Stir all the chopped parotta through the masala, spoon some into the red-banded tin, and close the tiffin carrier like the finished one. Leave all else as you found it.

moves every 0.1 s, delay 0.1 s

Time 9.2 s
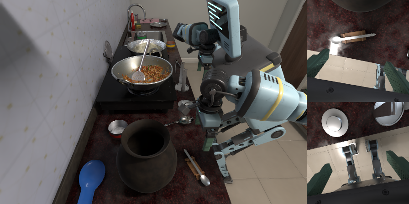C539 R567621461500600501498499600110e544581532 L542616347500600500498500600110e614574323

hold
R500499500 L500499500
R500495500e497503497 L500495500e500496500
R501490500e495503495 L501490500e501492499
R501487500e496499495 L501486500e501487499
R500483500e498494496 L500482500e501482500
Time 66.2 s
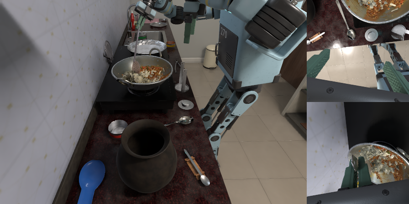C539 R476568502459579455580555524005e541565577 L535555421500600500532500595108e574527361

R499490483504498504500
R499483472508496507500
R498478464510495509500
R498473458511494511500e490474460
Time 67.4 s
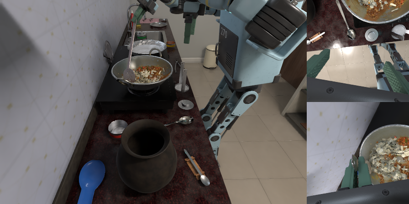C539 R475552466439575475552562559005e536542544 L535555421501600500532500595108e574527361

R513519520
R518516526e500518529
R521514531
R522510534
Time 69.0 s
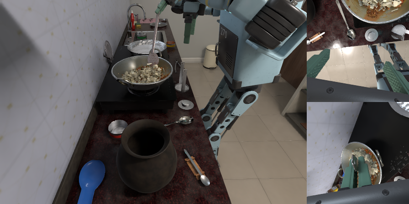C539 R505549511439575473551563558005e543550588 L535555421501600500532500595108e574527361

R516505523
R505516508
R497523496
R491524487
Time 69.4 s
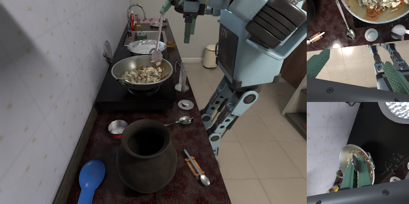C539 R510552518438573472551565557005e550551599 L535555421501600500532500595108e574527361

R488521481
R484517476
R480513471
R478509467
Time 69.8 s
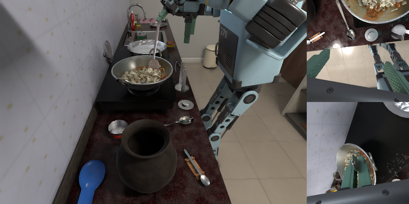C539 R504561509439574473551563558005e547556594 L535555421500600500532500595108e574527361

R477505466
R478502467
R480500470
R481498472
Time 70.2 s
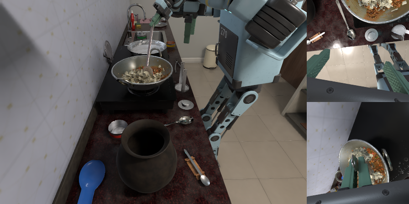C539 R494563495439575473552562559005e540555580 L535555421500600500532500595108e574527361

R483494475
R487485481
R491476487497501502500
R493475491
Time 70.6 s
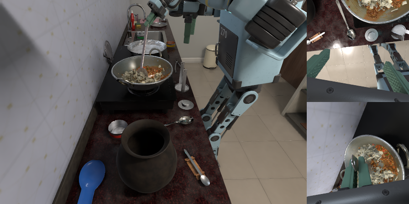C539 R488559486439575473551563559005e537552569 L535555421501600500532500595108e574527361

R495481493
R498490496
hold
hold
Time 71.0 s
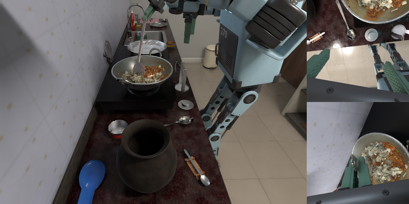C539 R486552483438574472551564557005e536547565 L535555421500600500532500595108e574527361

R500500501
hold
hold
hold
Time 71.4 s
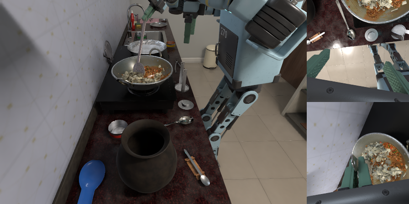C539 R486552483438573472551565557005e536547565 L535555421500600500532500595108e574527361

hold
hold
hold
hold
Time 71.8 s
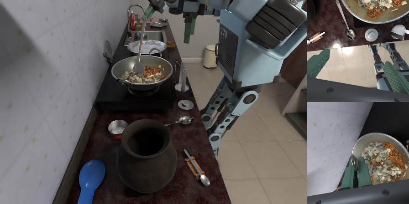C539 R486552483438573472551565557005e536547565 L535555421500600500532500595108e574527361

R499498495501497501500
R497496489502493503500
R496494482502489505500
R495492475502486506500
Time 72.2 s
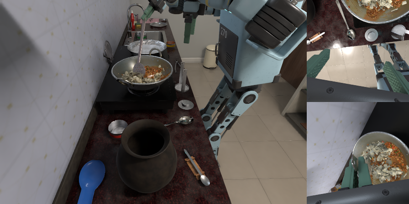C539 R485551480438572469545565562005e536546563 L535555421500600500532500595108e574527361

R493490468503482508500
R492488463504479510500
R493488465504480510500
R495491470503482508500
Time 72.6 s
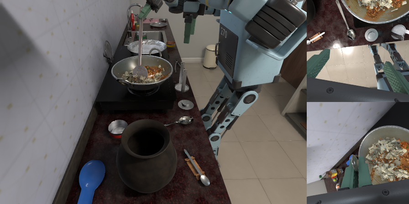C539 R482546465440567455517565574005e535544557 L535555421500600500532500595108e574527361

R496501479502487506500
R497511489501493504500
R499519501e499516505
R500522512500499500500e500519514
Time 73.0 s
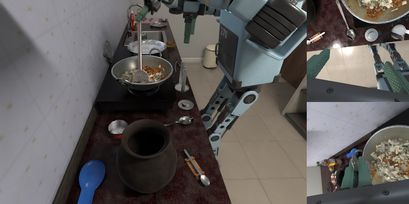C539 R481548457443564448499563578005e535544552 L535555421501600500532500595108e574527361

R499521521
R499518527
R499515534
R499512539
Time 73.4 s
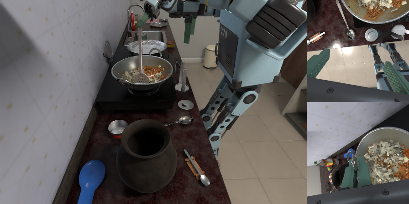C539 R481557467444563446499564577005e536552561 L535555421500600500532500595108e574527361

R499508541
R499505542
R499502539
R499501535
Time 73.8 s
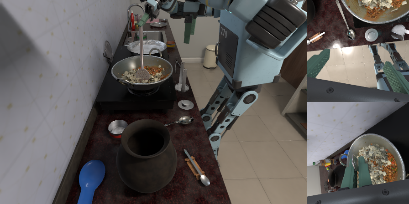C539 R480559484444562445498565576005e539557576 L535555421500600500532500595108e574527361

R499496531
R498490527
R498481521
R499476517
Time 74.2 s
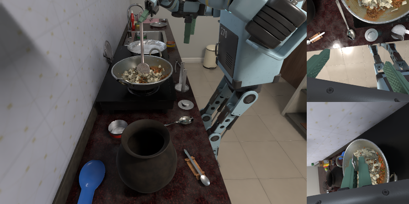C539 R480557497445564446499564577005e543556587 L535555421501600500532500595108e574527361

R500477520
R500481527499500501500
R499487538
R499492544498500500500
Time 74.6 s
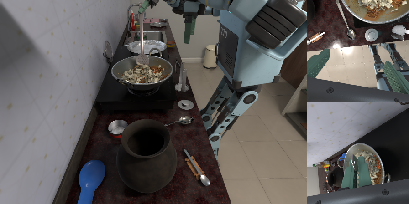C539 R480547507444563447498564577005e545552591 L535555421500600500532500595108e574527361

R499500538498501500500
R499508524498501500500
R500517506499500500500
R500523493
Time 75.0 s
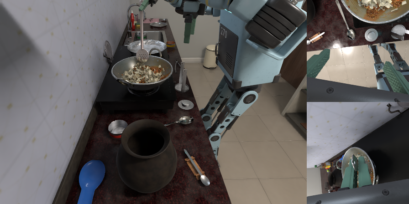C539 R479548521443561445499566575005e552554602 L535555421500600500532500595108e574527361

R500523483
R500519477
R501516469
R501513462
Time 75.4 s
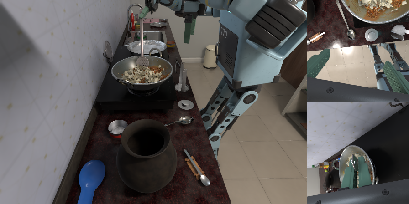C539 R479558514444562445499566575005e551558600 L535555421500600500532500595108e574527361

R501509459
R501505458
R501502461
R500500464
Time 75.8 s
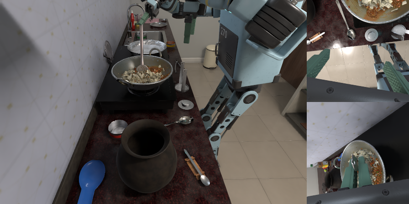C539 R480561496444563446499565576005e545559589 L535555421501600500532500595108e574527361

R500497468
R501492471
R501483477
R500475484
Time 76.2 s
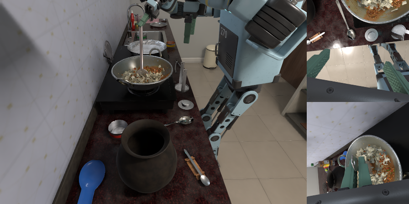C539 R480559483444563447499564577005e540557577 L535555421501600500532500595108e574527361

R500476489
R500481493
R500490496
hold
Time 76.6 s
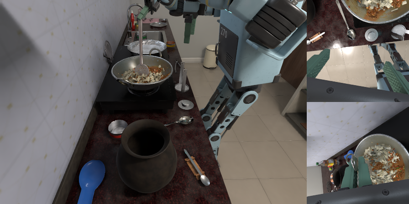C539 R480550478444562446499565576005e538551571 L535555421500600500532500595108e574527361

R500500500
hold
hold
hold
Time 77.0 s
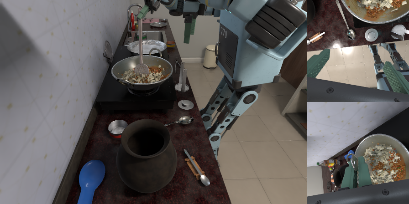C539 R480550478444562445499565576005e537551571 L535555421501600500532500595108e574527361

hold
hold
hold
hold
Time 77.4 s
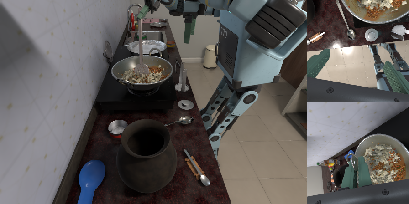C539 R480550478444562446499565576005e538551571 L535555421500600500532500595108e574527361

hold
R502496492501497500500
R505492482503494501500
R509486469506491502500
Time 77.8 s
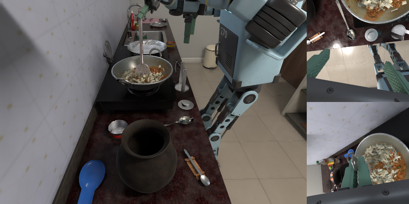C539 R481548476445563445496564577005e537550570 L535555421501600500532500595108e574527361

R512482460509488502500
R514479455509486502500
R514480455509486502500
R513485460508488502500
